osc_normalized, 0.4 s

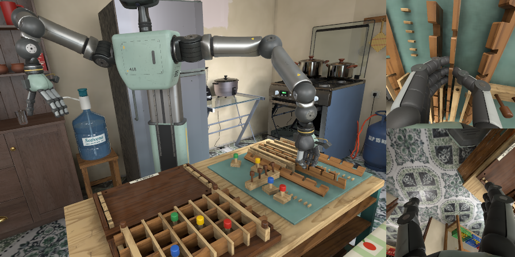R 485 -268 349, 0 0 -100, 0 100 0, 126, tips 0 -75 145, 23 74 147, 0 74 147, -23 74 147. L 248 736 58, -10 10 -99, 70 -70 -14, 2, tips 0 11 144, 23 -9 146, 0 -9 146, -23 -8 146. Base. Camera 1210 512 542, -92 -24 -32, -23 97 -6

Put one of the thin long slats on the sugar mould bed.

[0.000, 0.000, 0.000, 0.000, 0.000, 0.000, -1.00, 0.000, 0.000, 0.000, 0.000, 0.000, 0.000, 0.000, 0.000, 0.000, 0.000, 0.000, 0.000, 0.027, -0.122, 0.400, 0.000, 0.000, 0.000, 1.00, 0.000, 0.000, 0.000, 0.000, 0.000, 0.000, 0.000, 0.000, 0.000, 0.000, 0.000, 0.000, 0.000, 0.000, 0.000]
